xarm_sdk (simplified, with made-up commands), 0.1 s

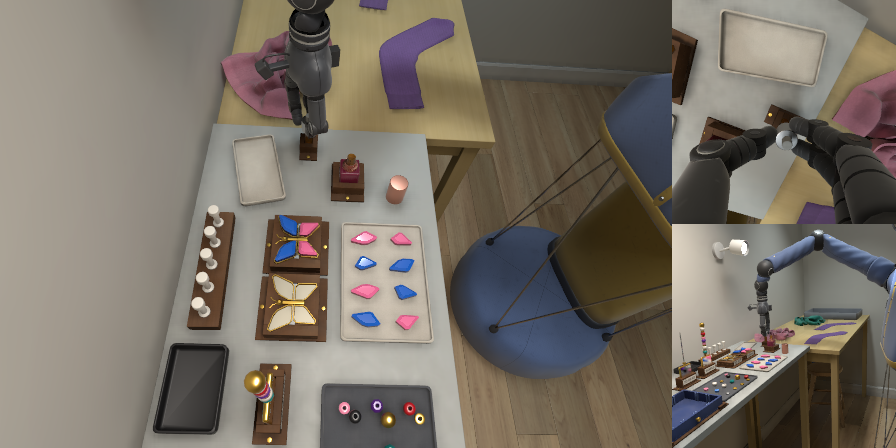R 797 -201 82, 1 -3 -100, 16 -99 3, 15, tips 0 -19 176, 15 15 177, -15 20 177. Camera 873 327 637, -14 -47 -87, -98 18 6
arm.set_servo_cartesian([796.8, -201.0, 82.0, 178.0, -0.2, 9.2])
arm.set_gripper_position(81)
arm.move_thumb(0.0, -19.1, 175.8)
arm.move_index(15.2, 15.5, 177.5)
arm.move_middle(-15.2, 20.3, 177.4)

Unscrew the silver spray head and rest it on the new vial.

arm.set_servo_cartesian([796.8, -201.8, 81.5, 178.1, -0.2, 9.7])
arm.set_gripper_position(0)
arm.move_thumb(0.0, -14.1, 173.8)
arm.move_index(15.2, 12.5, 176.5)
arm.move_middle(-15.2, 14.3, 175.4)
